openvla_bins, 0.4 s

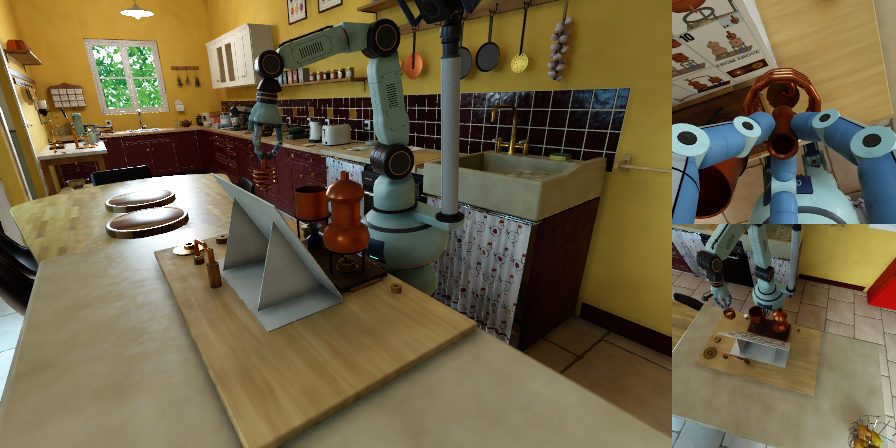R -219 -209 1080, -12 95 30, 26 -26 93, 14, tips 0 -15 146, 12 7 146, -13 7 146. Base. Camera 477, -4 -94 -34

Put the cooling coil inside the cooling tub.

174 100 83 129 128 126 0 128 128 128 128 128 128 128 128 128 128 128 128
